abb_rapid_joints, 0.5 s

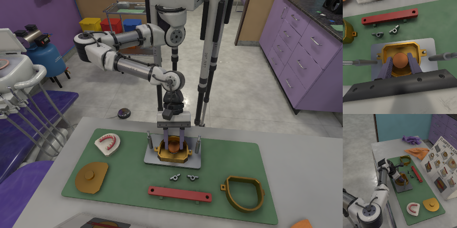R joints 40 94 -94 132 58 -73 -107, 677 208 54, 51 23 -83, 42 -91 0, 41. Torso joints 631. Base. Camera 965 336 565, -61 -29 -74, -41 91 -1
MoveAbsJ [39.9,93.7,-93.7,131.7,57.6,-73.0,-106.6], vmax, fine, tool0;
g_MoveTo 40.6;
Set_torso [631.0];
Set_base [0.0,0.0,0.0];

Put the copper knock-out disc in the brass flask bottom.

MoveAbsJ [40.0,92.7,-95.4,131.8,55.6,-72.6,-106.1], vmax, fine, tool0;
g_MoveTo 31.6;
Set_base [0.0,-0.2,0.0];
